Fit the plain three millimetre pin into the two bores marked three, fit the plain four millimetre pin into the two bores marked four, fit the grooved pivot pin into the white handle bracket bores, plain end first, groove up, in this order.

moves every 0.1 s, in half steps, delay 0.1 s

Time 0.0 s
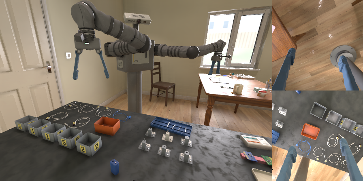C517 R446531393500600500402500480124e506491445 L681554546500600500416500446124e608504510

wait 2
R496500501499498502500
R491500501501496504500
R483500500502492507500
R477500500502488511500e494514494
R468498499504484514500e492522493
R461498501504482518500e491528490
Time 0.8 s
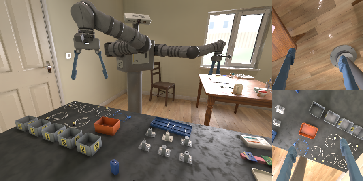C517 R443531393496600500403497476124e506492445 L681554546500600500416500446124e608504510

R455496501507478522500e489530490
R448494503510474525500e489534490
R442490503511470527500e487540489
R437486503515466531500e485546488
R434482502518464534500e483550490
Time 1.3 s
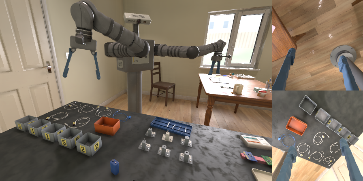C517 R433530394480598504410483459124e503498443 L681554546500600500416500446124e608504510

R431476503523460538500e480554491
R429470502528458542500e478560490
R429462502533454544500e476564491
R432456501541454546500e473568492
R435448498546452548500e468572495
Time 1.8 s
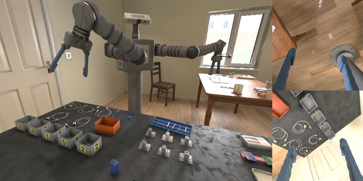C517 R418524394452587510434471431124e499510440 L681554546500600500416500446124e608504510

R440440496554452551500e465578498
R450432493561452554500e461582501
R462426488569454556500e458584504
R474420482577456559500e455586507
R492416476585460560500e449588512
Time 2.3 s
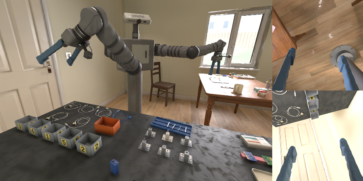C517 R406511393419557517472489405124e491526440 L681554546500600500416500446124e608504510

R509416469592466563500e445590517
R531418462601472568500e439592521
R552424455606478572500e431596526
R576432448610488578500e421596531
R593446442610496584500e405596534
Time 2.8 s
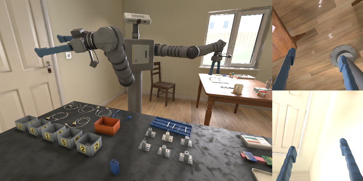C517 R409493386401501514489548413124e480544443 L681554546500600500416500446124e608504510

R602464441606506589500e385592537
R596478445591510590500e359582537
R575486457568508584500e342562531
R547486470544500573500e334538526
R524482481525492560500e331514520
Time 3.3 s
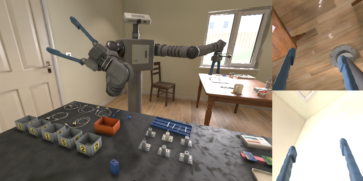C517 R428485375421439493445575464124e455562450 L681554546500600500416500446124e608504510

R511476487514484550500e335492515
R510474491510478544500e338474514
R519480490512474543500e343460516
R530490487517472542500e347446518
R541502485521470543500e355432520
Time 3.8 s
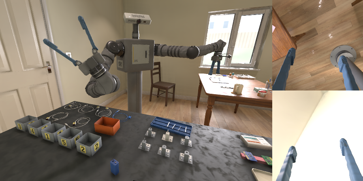C517 R433481371451416476423554466124e421561454 L681554546500600500416500446124e608504510

R550516484525470543500e363418521
R557534484531470545500e372406520
R559552483536472547500e381394519
R560570485540474548500e393382519
R561588490543476552500e407372516
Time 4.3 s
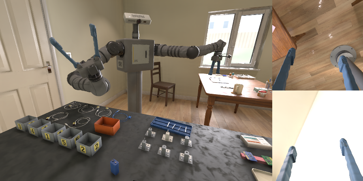C517 R443485368488413452417535457124e392544458 L681554546500600500416500446124e608504510

R561600503542478555500e424362511
R567592526522480563500e446370504
R573552552488484564500e474410495
R577506570455486554500e500464487
R582474580435484540500e517508481
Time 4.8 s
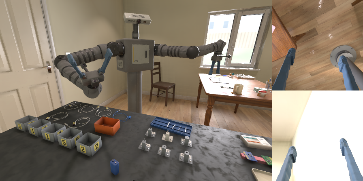C517 R457503371531429437415509449124e377518460 L681554546500600500416500446124e608504510

R589470585427482531500e530532475
R596478589426480529500e540540470
R601494591427480527500e547538464
R603508592428480529500e550532461
R606524589427478531500e556526456
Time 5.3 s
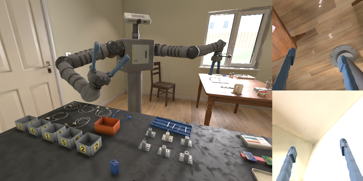C517 R476499389556420480425460447124e382522455 L681554546500600500416500446124e608504510

R606538584428478534500e559518455
R605552580428478536500e562512452
R602564572430478536500e564504453
R596574564429478538500e566496451
R588582551431478539500e566488451
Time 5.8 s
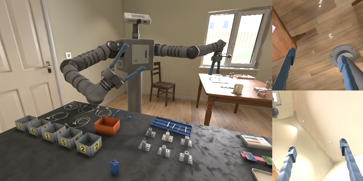C517 R498508407573438529446422469124e394526445 L681554546500600500416500446124e608504510

R580588537432480542500e566480453
R568592522434482542500e562474456
R559594508435484545500e561468460
R548592492435486545500e558462461
R536590477437488545500e558456463
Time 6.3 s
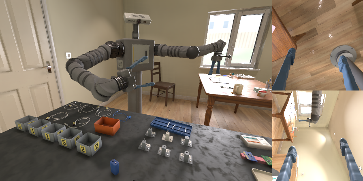C517 R515527414578484560475403507124e408522436 L681554546500600500416500446124e608504510

R524584462437488545500
R514576448439490546500
R506568436440490544500
R498560429440490542500
R491552425438488542500
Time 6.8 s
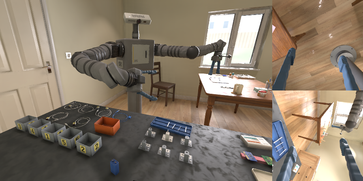C517 R520545406569538562503413549124e421513429 L681554546500600500416500446124e608504510

R483544422437486539500
R479538422438482537500
R474534425439474535500
R473530427439466535500
R469524432441458534500
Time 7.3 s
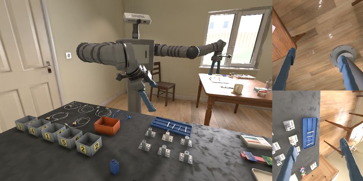C517 R517555390546578542515446583124e432501425 L681554546500600500416500446124e608504510

R470520436443452535500
R470516441447446534500
R473512446452444534500
R476508453461446533500
R478504460468448529500
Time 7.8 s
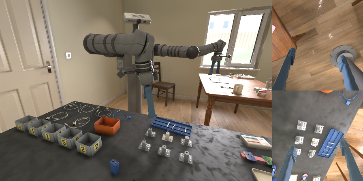C517 R510559376514598516490486599124e442491424 L681554546500600500416500446124e608504510

R482500466474452527500e530484500
R484496469478456526500
R487496472481462523500
R488494474484466522500
R489494477487470519500
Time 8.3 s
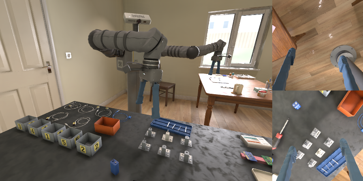C517 R506559368491600496458500591124e448487424 L681554546500600500416500446124e608504510

R492492482490474517500
R495494485491480514500
R496496488494484511500
R497496490495488507500
R498496495498492506500
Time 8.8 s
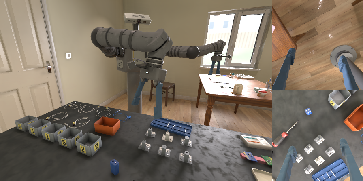C517 R504558364481597486442501581124e451484425 L681554546500600500416500446124e608504510

R499498497
hold
hold
hold
R500508500500500500460
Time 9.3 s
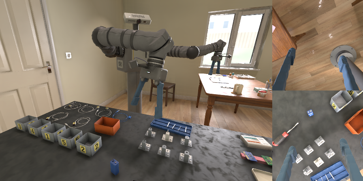C517 R504557363480597484439500579124e452484425 L681554546500600500416500446124e608504510

R500522500500500500460
R500554500500500500460
R500584500
R500608500
R500614500498500499460
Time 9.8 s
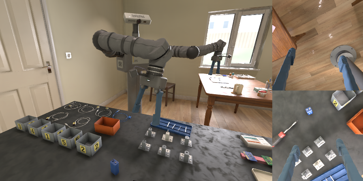C517 R504567363479597485439499579092e453488424 L681554546500600500416500446124e608504510

R500602500498500499460
R499582502498500499460
R500552500500500500460
R500528500
R500510500500500500460
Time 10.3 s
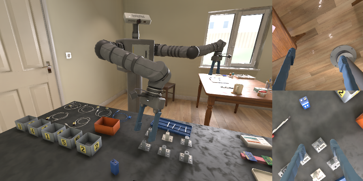C517 R504585363479597484439500579060e455499424 L681554546500600500416500446124e608504510

R500502500500500500467
R500500500
hold
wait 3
R500506500
R502514501
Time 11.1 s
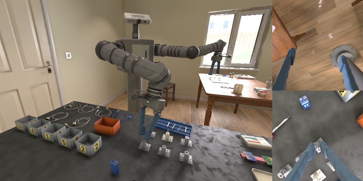C517 R504586363479597484439500579013e455500424 L681554546500600500416500446124e608504510

R502520501
R502520501
R500520500
R500518500
R500516500
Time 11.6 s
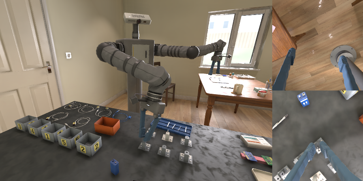C517 R504590363479597485439499579013e456502424 L681554546500600500416500446124e608504510

hold
R500506500
hold
R500502500500500500487
hold
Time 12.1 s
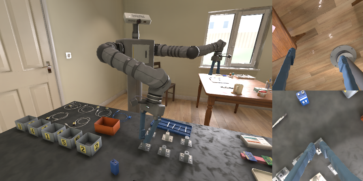C517 R504592363479597484439500579013e457503424 L681554546500600500416500446124e608504510

hold
hold
hold
hold
hold
hold
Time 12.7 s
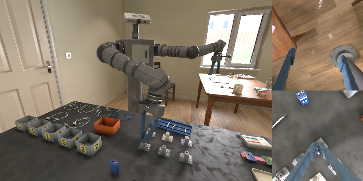C517 R504592363479597484439500579001e457504424 L681554546500600500416500446124e608504510

R500488500
R500476500e488492498
R500456500
R500444500
R502434501500500500500
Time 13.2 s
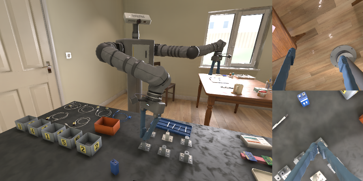C517 R504589363479597484439500579001e455502424 L681554546500600500416500446124e608504510

R508434503500498500500
R528448504500490500500
R557466508502482501500
R594484510500470500500
R618494514500464500500
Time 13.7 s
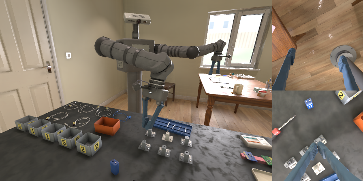C517 R508576364480597483435500576001e456495424 L681554546500600500416500446124e608504510

R634500516500458500500
R638500517500456500500
R641502516500456500500
R633502515499458497500
R612512514499466497500
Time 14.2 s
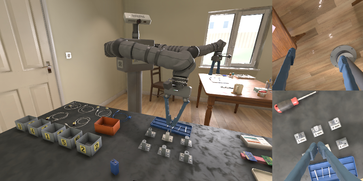C517 R536576367485597479416499554001e479497429 L681554546500600500416500446124e608504510

R581522510498474499500
R547526504
R521522501
R505512498498498499500
hold
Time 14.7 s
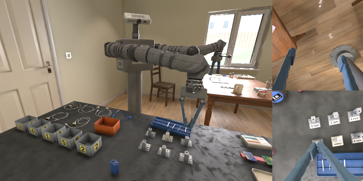C517 R552579369490597477408499538001e496504438 L681554546500600500416500446124e608504510

hold
hold
R501508503
R501516503
R503520503
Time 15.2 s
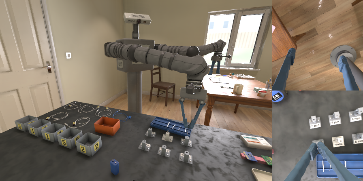C517 R552581369490597476407500538001e496504438 L681554546500600500416500446124e608504510

R503516499
R501510498
R500508500
hold
R500504500
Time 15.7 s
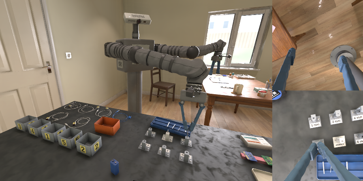C517 R553584369490597476407500538001e497506439 L681554546500600500416500446124e608504510

hold
hold
hold
R500510500
R500520500
R500526500
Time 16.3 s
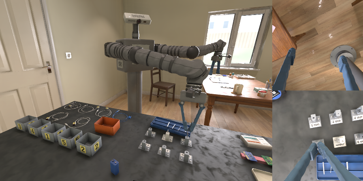C517 R553584369490597476407500538001e498507439 L681554546500600500416500446124e608504510

R500526500
R500520500
R500516500
R501514498
R500516500
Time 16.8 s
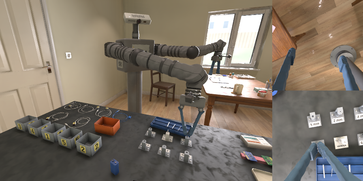C517 R553589369490597476407500538001e499510441 L681554546500600500416500446124e608504510

R500520500
R500514500
hold
hold
hold
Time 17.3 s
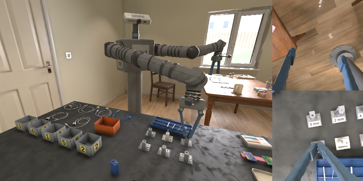C517 R553592369490597476407500538001e502513443 L681554546500600500416500446124e608504510

R500502500500500500510
R500502500500500500507
hold
hold
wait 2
R500494500
